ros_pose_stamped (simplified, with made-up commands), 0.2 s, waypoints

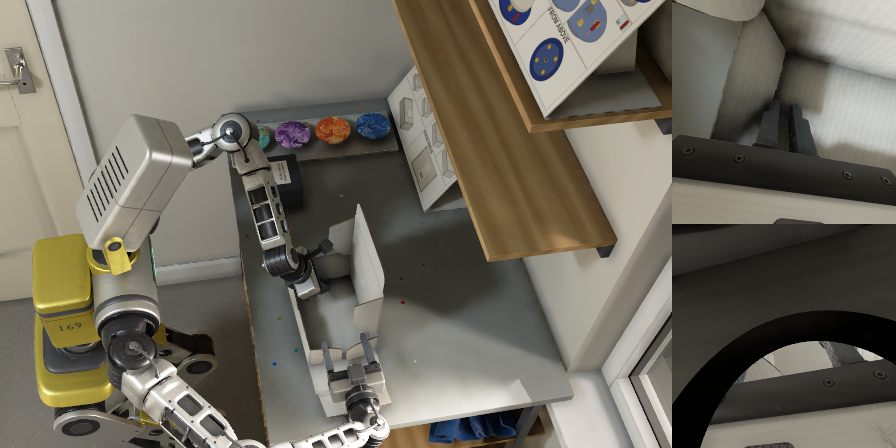R 480 -186 875, -2 100 -2, -100 -2 -2, 75. L 476 8 820, 50 17 -85, 9 -99 -14, 13. Base. Camera 197 -1030 2433, 17 59 -79, 97 -23 4
right_pose: {position: {x: 0.4797, y: -0.1863, z: 0.8745}, orientation: {x: -0.514, y: 0.498, z: 0.495, w: 0.493}}
right_gripper: {position: 0.0753}
left_pose: {position: {x: 0.4765, y: 0.0079, z: 0.8203}, orientation: {x: -0.962, y: -0.024, z: -0.260, w: 0.081}}
left_gripper: {position: 0.0126}
base: {forward: 0.0000, left: 0.0000, turn_left: 0.000}

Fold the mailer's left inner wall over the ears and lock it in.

right_pose: {position: {x: 0.4793, y: -0.1889, z: 0.8548}, orientation: {x: -0.522, y: 0.512, z: 0.485, w: 0.480}}
right_gripper: {position: 0.0765}
left_pose: {position: {x: 0.4826, y: 0.0227, z: 0.8186}, orientation: {x: -0.945, y: -0.039, z: -0.307, w: 0.105}}
left_gripper: {position: 0.0136}
base: {forward: 0.0000, left: 0.0003, turn_left: 0.001}
